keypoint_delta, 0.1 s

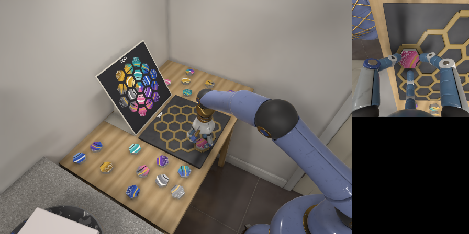R 106 846 631, 0 100 -1, -49 1 87, 45, tips 0 -31 146, 27 15 146, -26 15 146. Base. Camera 892, -1 74 67, 100 1 0

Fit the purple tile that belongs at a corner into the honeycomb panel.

R494486498500500498499501498t500500500i500500500m500500500
